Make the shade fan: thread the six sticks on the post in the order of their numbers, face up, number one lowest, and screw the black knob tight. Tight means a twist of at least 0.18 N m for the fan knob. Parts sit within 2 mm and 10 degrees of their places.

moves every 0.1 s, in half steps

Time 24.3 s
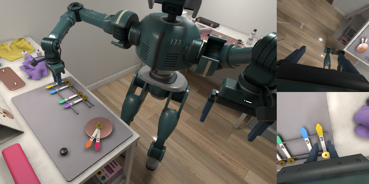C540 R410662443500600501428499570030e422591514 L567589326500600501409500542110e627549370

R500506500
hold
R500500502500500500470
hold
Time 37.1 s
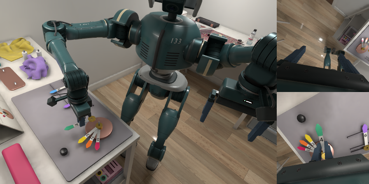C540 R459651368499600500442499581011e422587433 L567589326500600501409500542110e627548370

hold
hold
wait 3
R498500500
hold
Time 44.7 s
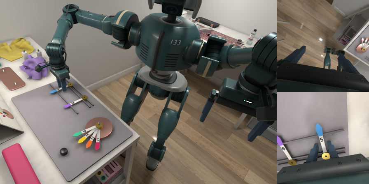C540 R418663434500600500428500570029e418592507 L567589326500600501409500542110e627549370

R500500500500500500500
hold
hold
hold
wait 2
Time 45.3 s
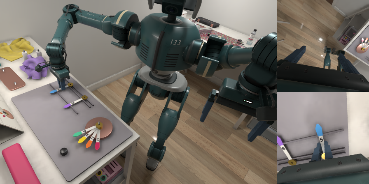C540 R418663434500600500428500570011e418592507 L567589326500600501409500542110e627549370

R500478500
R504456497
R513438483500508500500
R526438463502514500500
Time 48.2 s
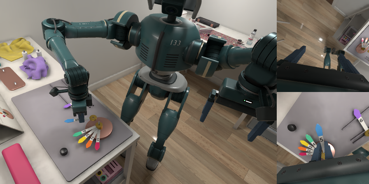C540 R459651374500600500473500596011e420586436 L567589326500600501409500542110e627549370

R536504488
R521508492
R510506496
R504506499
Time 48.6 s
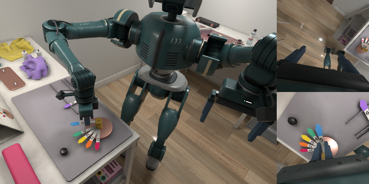C540 R464652372500600500473500596011e423586432 L567589326500600501409500542110e627548370

R500506500
R500510500
R500516500
R500518500
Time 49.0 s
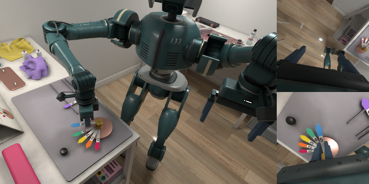C540 R464654372500600500473500596011e423587432 L567589326500600501409500542110e627548370

R500518500
R500516500
R500510500
hold
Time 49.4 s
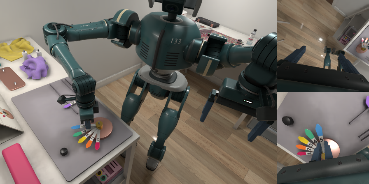C540 R464658372500600500473499596011e423589432 L567589326500600501409500542110e627548370

hold
R500500500500500500510
R500500500500500500509
hold
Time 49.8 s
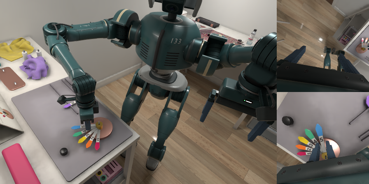C540 R464658372500600500473500596020e423589432 L567589326500600501409500542110e627548370

hold
R500496500500500500510
R498480502
R495466507
R484462527500490500500
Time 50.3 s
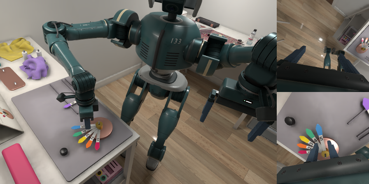C540 R464655372500600500473500596030e422587433 L567589326500600501409500542110e627548370

R472470549500478500500
R461486568500470500500
R456506575500466500500
R454518577500464500500
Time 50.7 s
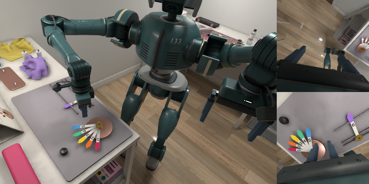C540 R457651385500600500455500589030e416586446 L567589326500600501409500542110e627548370

R456524577500464500500
R456524577500464500500
R458524574502466500500e485504588
R461518568502474500500e490500583
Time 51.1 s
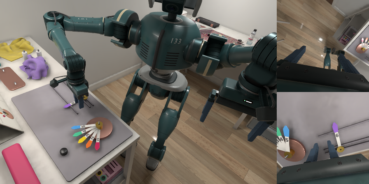C540 R448656401500600499433500575030e411588465 L567589326500600501409500542110e627548370

R465510559500486500500
R475504545500494500500
R483502529
R490500514
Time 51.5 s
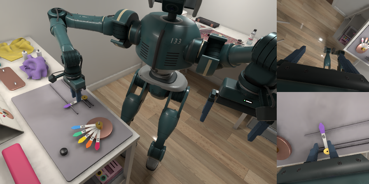C540 R442657411500600499428501570030e411589477 L567589326500600501409500542110e627548370

R495500507
hold
hold
hold
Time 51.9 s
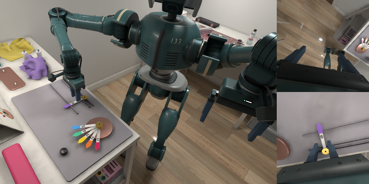C540 R442657412500600500428500570030e411589478 L567589326500600501409500542110e627548370

R500514500
R498528500
R498534502
R498526500500500502500
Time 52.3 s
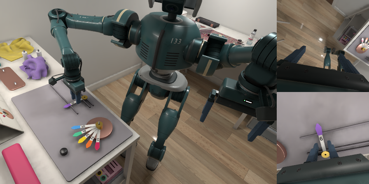C540 R442662412500600500428500570030e411590478 L567589326500600501409500542110e627548370

R500514500
hold
hold
R500500500500500500470
hold
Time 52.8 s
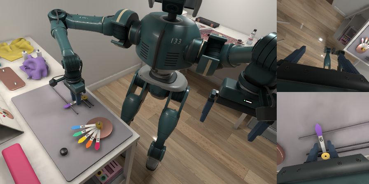C540 R442663412499600500428500570028e411590477 L567589326500600501409500542110e627548370

hold
hold
hold
hold
hold
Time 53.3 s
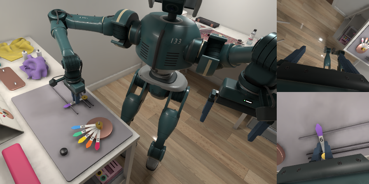C540 R442663412499600500428500570011e411590477 L567589326500600501409500542110e627548370

hold
R500480500500504500500
R500460500500510500500
R503448493500520500500
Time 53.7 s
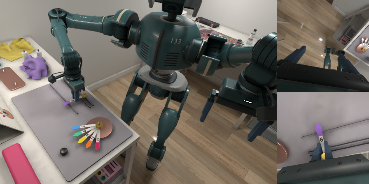C540 R442658412499600500432500573011e411590478 L567589326500600501409500542110e627548370

R508448486502530500500
R516458473500536500500
R523472459500536500500
R526488453500536500500e502484441
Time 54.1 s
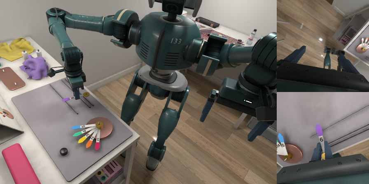C540 R445650405499600500452500588011e411587472 L567589326500600501409500542110e627548370

R528496449500536500500e504488438
R528502449500538500500
R530502448500536498500
R530502450500536498500
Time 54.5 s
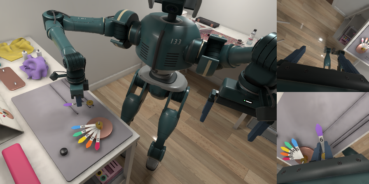C540 R451650394500600501477499597011e412586459 L567589326500600501409500542110e627549370

R528502451500536500500
R528502449500536500500
R528502449498534500500
R525502455498526500500
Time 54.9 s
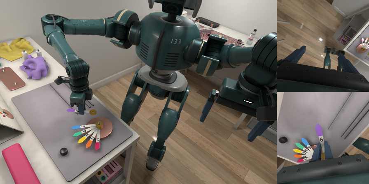C540 R457651384500600500502500600011e416586446 L567589326500600501409500542110e627549370

R520500464498516500500
R513500480500508500500
hold
R500500500
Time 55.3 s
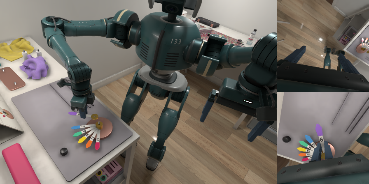C540 R459651380500600500508500600011e418586441 L567589326500600501409500542110e627549370

hold
hold
hold
hold
R498498500
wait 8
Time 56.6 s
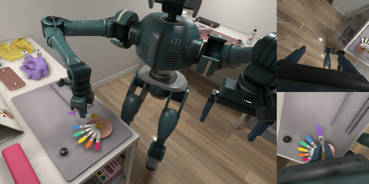C540 R459651380500600500508500600011e418586441 L567589326500600501409500542110e627549370

R516502487
R532504476
R530504477
R520506484
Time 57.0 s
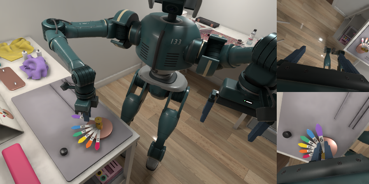C540 R464652376499600501507499600011e420586436 L567589326500600501409500542110e627549370

R507506493
R502506498
R500508500
R500510500
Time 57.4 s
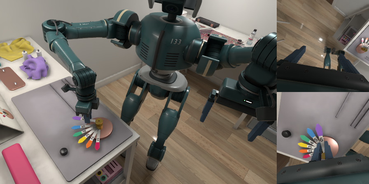C540 R464653376499600500508500600011e421587435 L567589326500600501409500542110e627549370

R500514500
R500514500
R500514500
R502512500
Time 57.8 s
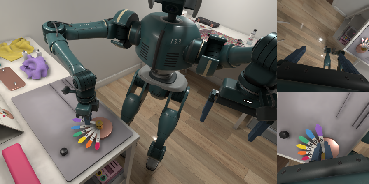C540 R464656376499600500508500600011e421588435 L567589326500600501409500542110e627549370

hold
R500502500
hold
hold
R500500500500500500510
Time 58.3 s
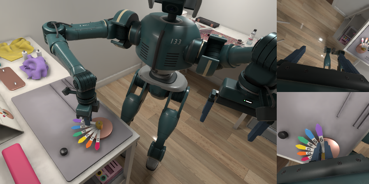C540 R464657376499600500507500600012e421589435 L567589326500600501409500542110e627549370

R500500500500500500509
hold
hold
R500490498500500500524
R497474496500498500500e500482500
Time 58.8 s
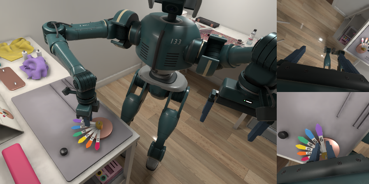C540 R464656375499600500507500600023e421589435 L567589326500600501409500542110e627549370

R493464485500490500500e503478495
R484468466500478500500e508480488
R477482451500470500500
R474494444500466500500
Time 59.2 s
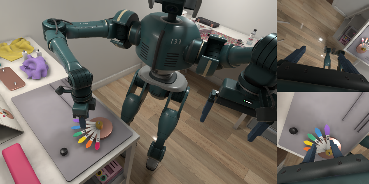C540 R461650369499600500494500600045e423585432 L567589326500600501409500542110e627549370

R474506444500464500500
R474516444500464500500
R474520444498466500500
R474520444498466500500
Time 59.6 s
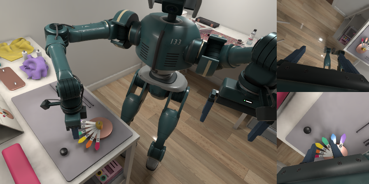C540 R456653358500600501469499595045e427587426 L567589326500600501409500542110e627549370

R472514444498466500500
R474510446500470500500
R478506453500478500500
R484502466
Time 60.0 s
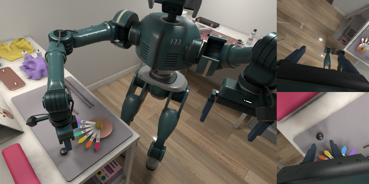C540 R451655348500600501451499587045e433590418 L567589326500600501409500542110e627549370

R490500479
R496500490498500500500
R499500496
R498500498
